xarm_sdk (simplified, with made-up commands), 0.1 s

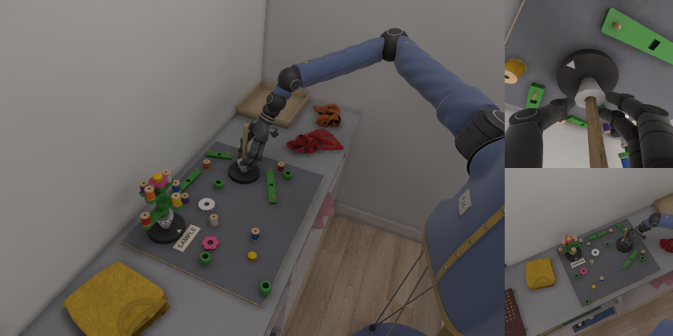R 782 -448 84, 38 34 -86, -49 86 12, 44, tips 0 -34 177, 15 37 179, -15 26 177. Base. Camera 595 651 987, 10 -75 -65, -98 -17 4
arm.set_servo_cartesian([782.5, -448.1, 83.8, 172.1, 29.7, -154.4])
arm.set_gripper_position(245)
arm.move_thumb(0.0, -34.5, 177.0)
arm.move_index(15.2, 37.5, 178.8)
arm.move_middle(-15.2, 26.4, 177.1)
base.move(0.0, 0.0, 0.0)

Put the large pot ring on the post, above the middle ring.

arm.set_servo_cartesian([782.5, -448.0, 83.5, 172.1, 29.7, -154.4])
arm.set_gripper_position(270)
arm.move_thumb(0.0, -37.0, 176.9)
arm.move_index(15.2, 40.0, 178.8)
arm.move_middle(-15.2, 29.9, 177.1)
base.move(0.1, 0.0, 0.0)
